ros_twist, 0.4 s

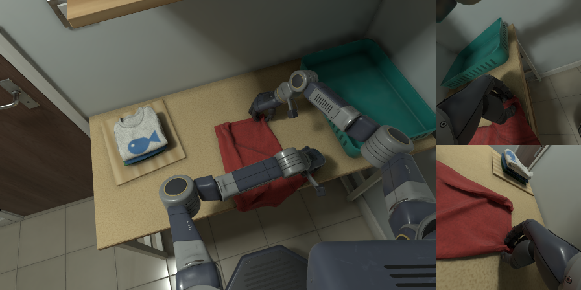R 646 -110 815, 0 0 -100, 38 92 0, 21, tips 15 30 124, 21 64 125, 4 67 125, -13 65 122, -28 67 110. L 395 -187 814, 0 0 -100, -33 94 0, 18, tips 15 -32 123, 21 -65 125, 4 -66 125, -13 -65 122, -27 -67 109. Base. Camera 131 126 1687, 46 -4 -88, -26 -96 -9

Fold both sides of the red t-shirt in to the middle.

right_twist: {linear: {x: 0.000, y: 0.002, z: 0.001}, angular: {x: 0.00, y: 0.00, z: 0.00}}
right_gripper: {position: 0.011}
right_thumb: {thumb_x: 0.001, thumb_y: 0.007, thumb_z: 0.000}
right_index: {index_x: 0.000, index_y: -0.007, index_z: 0.002}
right_middle: {middle_x: 0.000, middle_y: -0.006, middle_z: -0.001}
right_ring: {ring_x: 0.000, ring_y: -0.008, ring_z: 0.000}
right_little: {little_x: 0.000, little_y: -0.002, little_z: -0.002}
left_twist: {linear: {x: 0.000, y: 0.000, z: 0.000}, angular: {x: 0.00, y: 0.00, z: 0.00}}
left_gripper: {position: 0.000}
left_thumb: {thumb_x: 0.002, thumb_y: -0.051, thumb_z: -0.014}
left_index: {index_x: 0.000, index_y: 0.024, index_z: -0.006}
left_middle: {middle_x: 0.000, middle_y: 0.014, middle_z: -0.002}
left_ring: {ring_x: 0.000, ring_y: 0.018, ring_z: 0.000}
left_little: {little_x: 0.000, little_y: 0.018, little_z: 0.000}
cmd_vel: {linear: {x: 0.000, y: 0.000}, angular: {z: 0.000}}
